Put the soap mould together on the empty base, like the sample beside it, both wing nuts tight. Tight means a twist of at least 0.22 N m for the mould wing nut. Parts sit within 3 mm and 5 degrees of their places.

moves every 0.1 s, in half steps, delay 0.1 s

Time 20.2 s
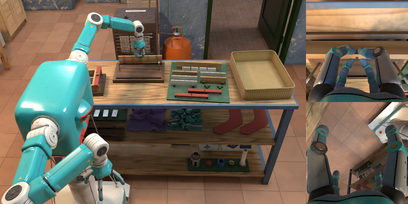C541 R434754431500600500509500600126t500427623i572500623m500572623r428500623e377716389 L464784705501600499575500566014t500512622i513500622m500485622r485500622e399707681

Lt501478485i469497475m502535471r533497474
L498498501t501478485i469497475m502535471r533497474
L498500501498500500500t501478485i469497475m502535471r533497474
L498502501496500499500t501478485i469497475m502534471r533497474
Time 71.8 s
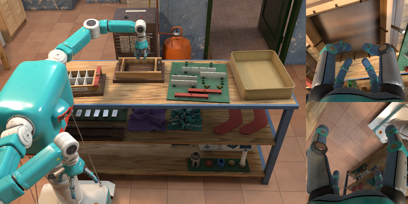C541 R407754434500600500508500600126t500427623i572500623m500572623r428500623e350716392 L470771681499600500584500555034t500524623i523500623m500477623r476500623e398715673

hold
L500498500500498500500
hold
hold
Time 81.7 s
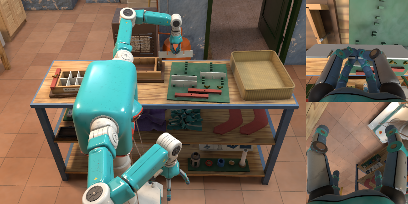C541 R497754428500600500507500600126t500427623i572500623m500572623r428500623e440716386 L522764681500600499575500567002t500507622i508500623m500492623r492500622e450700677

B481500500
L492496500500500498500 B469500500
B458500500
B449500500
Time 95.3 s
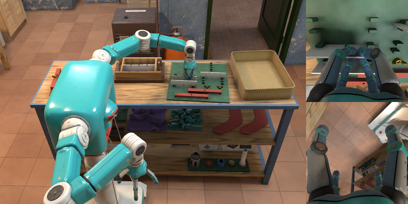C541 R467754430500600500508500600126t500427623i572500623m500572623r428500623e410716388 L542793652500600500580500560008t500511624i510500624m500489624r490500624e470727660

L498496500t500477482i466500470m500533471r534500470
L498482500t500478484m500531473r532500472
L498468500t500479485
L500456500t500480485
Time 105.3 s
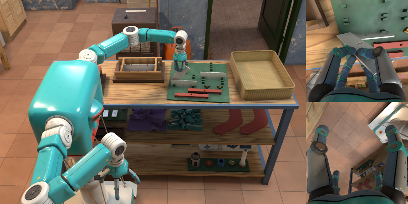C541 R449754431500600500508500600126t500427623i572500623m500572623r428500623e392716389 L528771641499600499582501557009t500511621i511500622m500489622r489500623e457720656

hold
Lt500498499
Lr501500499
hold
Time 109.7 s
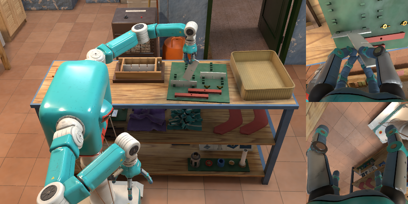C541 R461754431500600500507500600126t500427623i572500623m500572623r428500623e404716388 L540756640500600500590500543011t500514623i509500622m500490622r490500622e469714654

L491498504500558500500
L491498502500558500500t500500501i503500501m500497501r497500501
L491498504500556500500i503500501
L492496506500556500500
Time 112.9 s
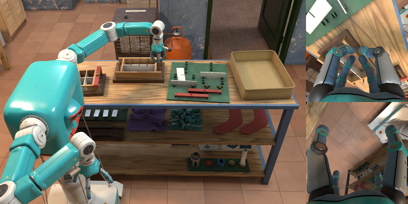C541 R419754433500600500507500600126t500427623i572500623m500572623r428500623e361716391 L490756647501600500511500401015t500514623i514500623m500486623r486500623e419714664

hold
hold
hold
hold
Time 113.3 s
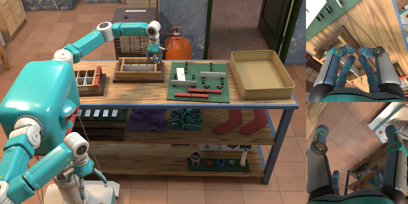C541 R416754433499600500508500600126t500427623i572500623m500572623r428500623e359716391 L489757646500600500510500401015t500514623i514500623m500486623r486500623e418714664

hold
hold
L500500502500498500500r499500500
L495506513500490500500t500509500i509500500m500491500r491500500
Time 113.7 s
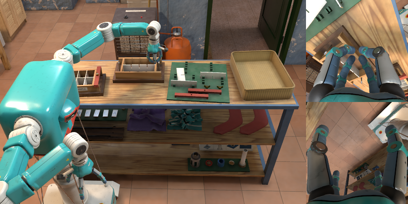C541 R416754433500600500508500600126t500427623i572500623m500572623r428500623e359716391 L488757646500600500510500401015t500514623i514500623m500486623r486500623e418714664

L491514527500480500500t500517500i517500500m500483500r483500500
L491526545500466500500t500523500i524500500m500476500r476500500
L487536561500454500500t500526500i528500500m500472500r472500500
L485542568500446500500t500527500i529500500m500471500r471500500
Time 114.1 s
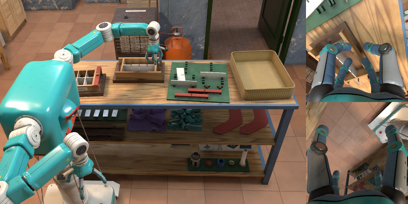C541 R416754433500600500508500600126t500427623i572500623m500572623r428500623e359716391 L487760652500600500525500403044t500530624i527500624m500472623r473500623e416715666

L484544572500444500500t500520499i522500499r478500499
L485544570500446500500t500511499i513500499m500487499r487500499
L486540565502450500500
L489530547502462500500
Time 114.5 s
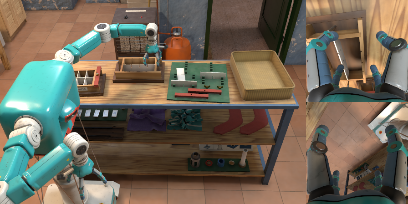C541 R416754433500600500508500600126t500427623i572500623m500572623r428500623e359716391 L484771669500600500565500424099t500557623i556500623m500444623r444500623e411720670

L492518531500476500500m500499500
L496506516500488500500
hold
hold
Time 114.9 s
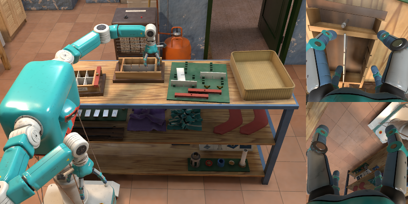C541 R416754433500600500508500600126t500427623i572500623m500572623r428500623e359716391 L483775675500600500577500436101t500557623i557500623m500443623r443500623e411721671

hold
L498498500
B503500500
B513500500
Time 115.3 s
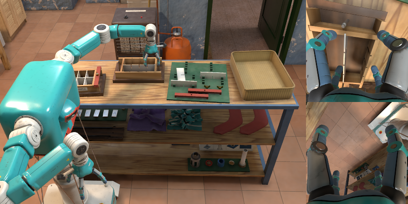C541 R416754433500600500508500600126t500427623i572500623m500572623r428500623e359716391 L483775675500600500576500436101t500557623i557500623m500443623r443500623e411721671

B526500501
B539500501
B549500501
B556500502
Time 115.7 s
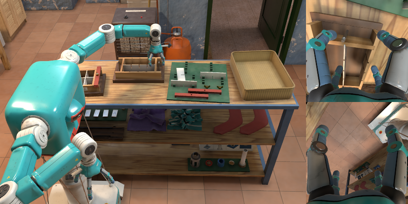C541 R426754432500600500508500600126t500427623i572500623m500572623r428500623e370716390 L494775674500600500576500436101t500557623i557500623m500443623r443500623e421721670

B559500502
B558500503
B552500503
B544501503
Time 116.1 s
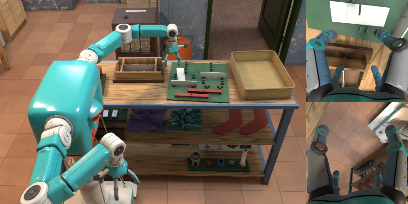C541 R452754431499600500508500600126t500427623i572500623m500572623r428500623e394716389 L519776672499600500576501435101t500557623i557500623m500443623r443500623e446721669

B532501503
B518501500
hold
hold
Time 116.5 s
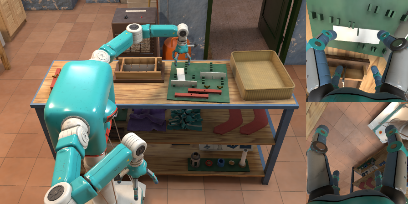C541 R467754430499600500507500600126t500427623i572500623m500572623r428500623e410716388 L532776672499600500577501436101t500557623i557500623m500443623r443500623e459721668

hold
hold
hold
hold
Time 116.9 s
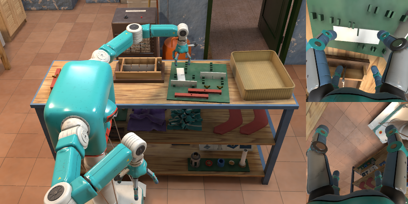C541 R467754430500600500507500600126t500427623i572500623m500572623r428500623e410716388 L532776672499600500577501436101t500557623i557500623m500443623r443500623e459721668

hold
hold
hold
hold
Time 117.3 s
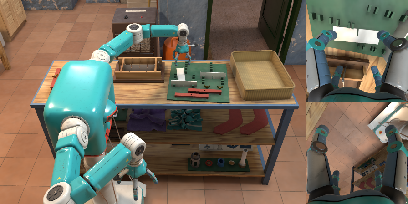C541 R466754430500600500507500600126t500427623i572500623m500572623r428500623e409716388 L532775672500600500577500436101t500557623i557500623m500443623r443500623e459721668

L498518500 B500500500
L498544500
L498570500
L500582500
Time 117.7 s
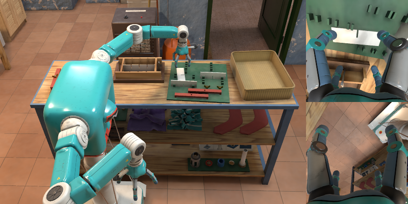C541 R466754430500600500507500600126t500427623i572500623m500572623r428500623e409716388 L532782672500600500577500436101t500557623i557500623m500443623r443500623e460724668

L498574501
L498558501
L498540501
L500526500
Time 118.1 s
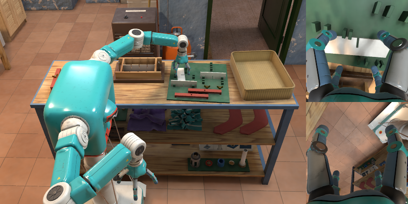C541 R466754430500600500507500600126t500427623i572500623m500572623r428500623e409716388 L532797672499600500577501436101t500557623i557500623m500443623r443500623e461731667

L500520500
L498516500
L498508500
hold
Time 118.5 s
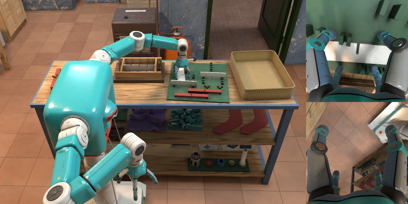C541 R466754430500600500507500600126t500427623i572500623m500572623r428500623e409716388 L532802672500600500577500436101t500557623i557500623m500443623r443500623e461732666

hold
L498500500500494500500t500495500i495500500m500504500r505500500
L498500500500488500500i494500500m500505500r506500500
L498500500500484500500t500495500m500505500
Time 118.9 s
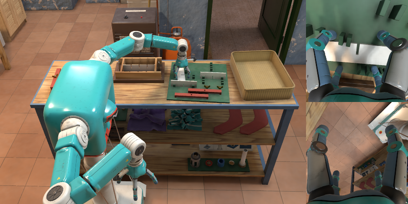C541 R466754430500600500507500600126t500427623i572500623m500572623r428500623e409716388 L532802672500600500579500438098t500555623i556500623m500444623r444500623e461732667

L498500501500480500500i494500500m500505500r506500500
L498500501500480500500i494500500m500505500r506500500
L498500501500480500500t500498500i494500500m500505500r506500500
L498500500500480500500t500498500i494500500m500505500r506500500
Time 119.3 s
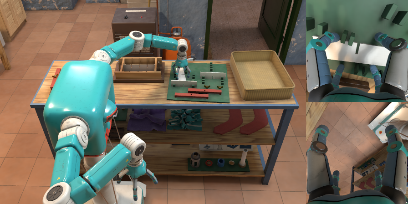C541 R466754430500600500507500600126t500427623i572500623m500572623r428500623e409716388 L532802672500600500585500448090t500552623i550500623m500449623r449500623e461732667

L498500500500480500500t500497500i494500500m500505500r506500500
L498500500500482500500t500497500m500505500r506500500
L498500501500482500500t500497500i495500500m500505500r506500500
Lt500496500i495500500m500505500
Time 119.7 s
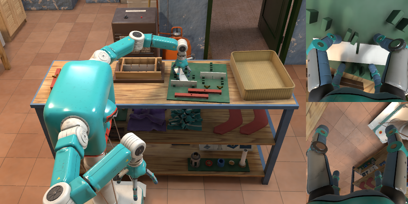C541 R466754430500600500507500600126t500427623i572500623m500572623r428500623e409716388 L532802672500600500592500460082t500549623i546500623m500454623r453500622e461732667

Lt500496500i495500500m500505500r506500500
Lt500495500i495500500m500505500r506500500
Lt500495500m500505500
Lt500495500i495500500m500505500
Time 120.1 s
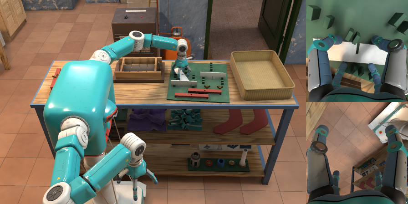C541 R466754430500600500507500600126t500427623i572500623m500572623r428500623e409716388 L532802672500600500593500464071t500543623i544500623m500459623r455500622e460732667

Lt500495500m500505500
Lt500495500i500500501m500505500r500500501
Lt500495500m500505500
L498500500t500495500m500499500
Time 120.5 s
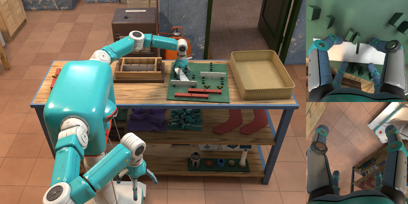C541 R466754430500600500507500600126t500427623i572500623m500572623r428500623e409716388 L532802672500600500593500464062t500538623i544500623m500463623r455500623e460732667

L498496500t500499500i498500500m500501500r502500500
L498490501t500493499i488500499m500510498r512500499
L498484501t500493498i487500498m500513497r513500498
L498480500500498500500t500492498i486500498m500513497r513500498
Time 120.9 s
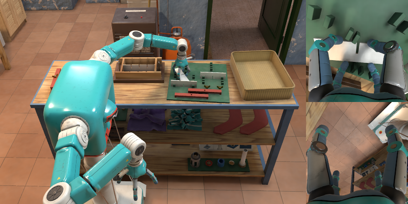C541 R466754430500600500507500600126t500427623i572500623m500572623r428500623e409716388 L531801672500600500593500464057t500535623i543500623m500464623r457500623e460732667

L498480500t500493498i485500497m500514496r511500498
L500482500t500492498i484500497m500515496r511500498
L500478500t500491498i487500497m500512497r511500498
L500472500t500500502i499500502m500498503r501500502
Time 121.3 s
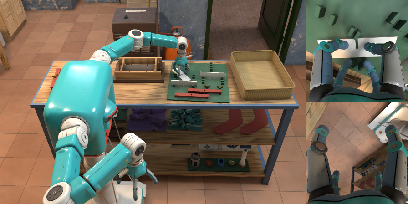C541 R466754430500600500507500600126t500427623i572500623m500572623r428500623e409716388 L531798672500600500594500465035t500526621i529500621m500478619r471500621e460730668

L498460500t500501503i501500503m500497505r500500503
L498448500t500501503i501500503m500497504r500500503
L498434500t500498501i497500501m500501502r503500501
L500426500t500496500i496500500m500505500r505500500
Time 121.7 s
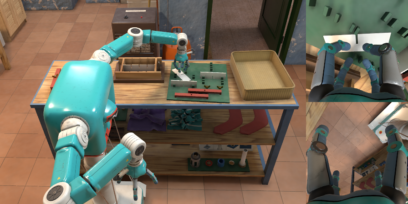C541 R466754430500600500507500600126t500427623i572500623m500572623r428500623e409716388 L531788672500600500594500465031t500523623i526500623m500479623r474500623e459725668

L500418500t500495500i495500500m500505500r505500500
L500416500t500495500i495500500m500506500r505500500
L500414502t500495500i495500500m500505500r505500500
L498418501500500502500t500495500i495500500m500505500r505500500
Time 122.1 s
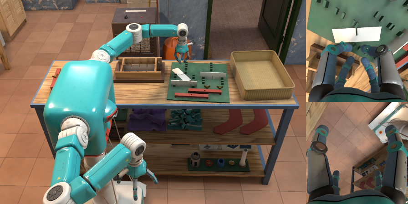C541 R466754430500600500507500600126t500427623i572500623m500572623r428500623e409716388 L532771672500600500594500465020t500518623i520500623m500484623r480500623e459718668

L498434500t500495500i495500500m500506500r505500500
L500452500t500495500i495500500m500506500r505500500
L500474500t500495500i495500500m500506500r506500500
Lt500495500i495500500m500506500r506500500
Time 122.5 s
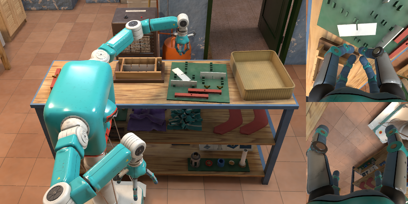C541 R466754430500600500507500600126t500427623i572500623m500572623r428500623e409716388 L531759672499600500594501465010t500513623i516500623m500489624r485500623e460715667

Lt500495500i495500500m500506500r506500500
Lt500495500i494500500m500505499r506500500
L498500500t500503500i501500499m500494499r498500499
L498508500t500514500i511500500m500484499r489500499
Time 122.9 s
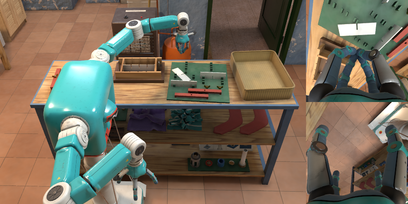C541 R466754430500600500507500600126t500427623i572500623m500572623r428500623e409716388 L532758672499600500594501465000t500507623i511500624m500494624r490500624e460714667

L500514502t500520500i519500499m500476499r480500499
L500518502t500525500i526500500m500472500r474500500
L498520500t500525500i528500500m500471500r471500500
L498520500498498500500t500527499i527500500m500473500r473500500
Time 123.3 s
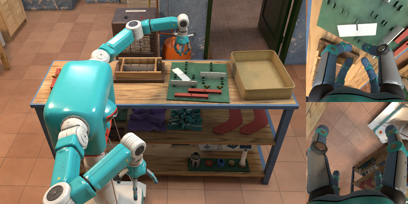C541 R466754430500600500507500600126t500427623i572500623m500572623r428500623e409716388 L532762672499600500594501465046t500530624i530500623m500470623r470500624e460716667

L500520502
L500520502
L500520502
L498520501502498499500
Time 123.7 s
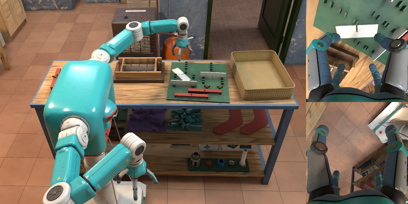C541 R466754430500600500507500600126t500427623i572500623m500572623r428500623e409716388 L532766672499600499594500466089t500552623i551500623m500449623r449500624e459717668

L498520501
L500520502
L500520500
L498520500
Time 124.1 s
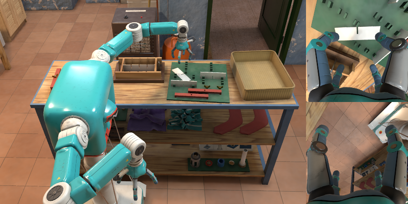C541 R466754430500600500507500600126t500427623i572500623m500572623r428500623e409716388 L532771673500600500594500467091t500553623i552500623m500448623r448500623e459719668

L498520500498498500500
L500520502
L500520502
L500520502
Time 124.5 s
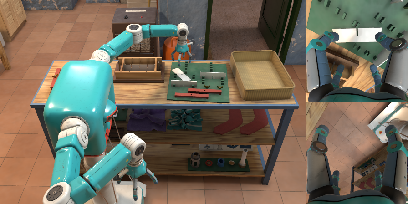C541 R466754430500600500507500600126t500427623i572500623m500572623r428500623e409716388 L532776673500600499595500468091t500553623i552500623m500448623r448500623e459722668

L498520500
L498520501
L500520502500498500500
L500520502
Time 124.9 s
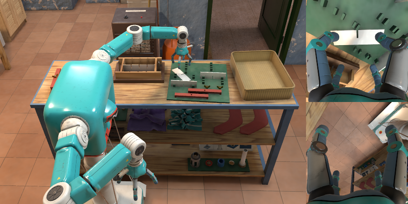C541 R466754430500600500507500600126t500427623i572500623m500572623r428500623e409716388 L532781673500600499595500468091t500553623i552500623m500448623r448500623e459723668

L498518500
L498518501
L500520502
L500520502500498498500
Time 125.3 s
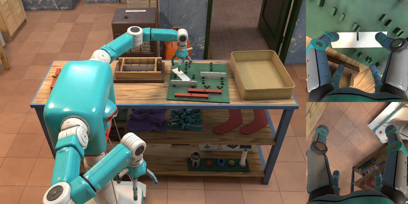C541 R466754430500600500507500600126t500427623i572500623m500572623r428500623e409716388 L532786673500600499595500468091t500553623i552500623m500448623r448500623e459726668

L498520500
L498524500
L500528500
L500534500
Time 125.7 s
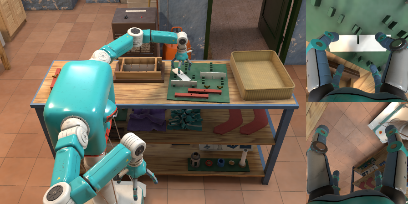C541 R466754430500600500507500600126t500427623i572500623m500572623r428500623e409716388 L532792673501600499595499469091t500553623i552500623m500448623r448500623e460729668

L498538501
L498534501500498500500
L500524500
L498520500
